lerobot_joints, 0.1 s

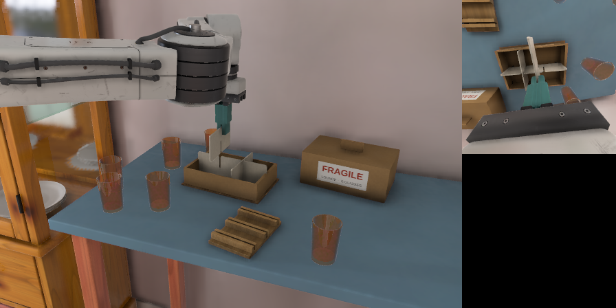R joints 48 86 -87 85 85 -93 33, 931 -133 146, 0 0 -100, -6 100 0, 2. Torso joints 407. Base. Camera 136 -533 461, 83 40 -39, 43 -90 0
{"j1.pos": 47.7, "j2.pos": 85.6, "j3.pos": -86.8, "j4.pos": 84.6, "j5.pos": 85.5, "j6.pos": -92.7, "j7.pos": 33.0, "grip.pos": 2, "t1.pos": 407.1, "forward.pos": 0.0, "left.pos": 0.0, "turn_left.pos": 0.0}

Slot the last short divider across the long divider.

{"j1.pos": 43.2, "j2.pos": 85.4, "j3.pos": -86.3, "j4.pos": 78.5, "j5.pos": 84.6, "j6.pos": -92.3, "j7.pos": 35.8, "grip.pos": 0, "t1.pos": 407.1, "forward.pos": 0.0, "left.pos": 0.0, "turn_left.pos": 0.0}
